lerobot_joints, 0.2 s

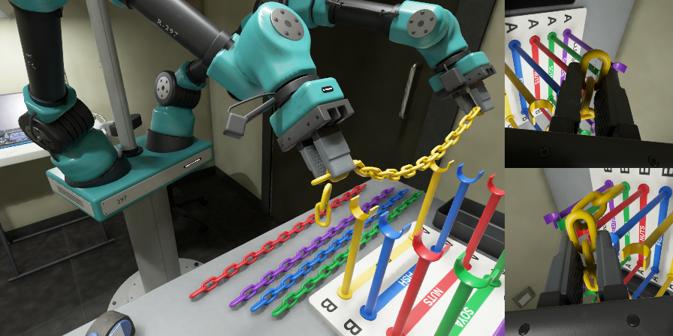R joints -13 34 100 -84 37 2, 768 -190 1094, 65 -23 -72, -68 24 -69, 15. L joints -6 53 49 -9 39 -105, 915 232 1092, 65 -23 -73, 69 -24 69, 15. Camera 872 -516 1272, -51 72 -48, 82 58 0
{"right_j1.pos": -12.7, "right_j2.pos": 34.1, "right_j3.pos": 100.0, "right_j4.pos": -84.0, "right_j5.pos": 36.6, "right_j6.pos": 2.3, "right_grip.pos": 16, "left_j1.pos": -6.2, "left_j2.pos": 52.7, "left_j3.pos": 48.7, "left_j4.pos": -9.5, "left_j5.pos": 38.9, "left_j6.pos": -105.3, "left_grip.pos": 16}

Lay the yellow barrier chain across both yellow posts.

{"right_j1.pos": -12.6, "right_j2.pos": 34.6, "right_j3.pos": 99.3, "right_j4.pos": -85.4, "right_j5.pos": 36.7, "right_j6.pos": 3.2, "right_grip.pos": 0, "left_j1.pos": -6.2, "left_j2.pos": 53.7, "left_j3.pos": 46.8, "left_j4.pos": -9.0, "left_j5.pos": 39.0, "left_j6.pos": -106.0, "left_grip.pos": 0}
